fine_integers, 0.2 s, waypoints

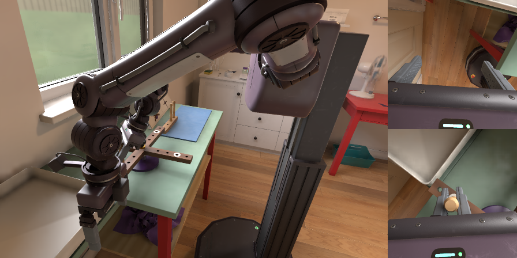R 536 196 121, 41 29 -87, 58 -82 0, 13. L 424 464 155, 0 0 -100, 0 -100 0, 110. Base. Camera 212 782 568, 11 -89 -45, -98 -16 7
53600,19576,12129,-27596,-8744,-7384,1301,42364,46371,15520,31393,-6,-31,11000,0,0,0

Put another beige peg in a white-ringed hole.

53606,19548,12128,-27599,-8736,-7383,3201,42368,46348,15529,31398,-4,-51,11000,-1,3,0
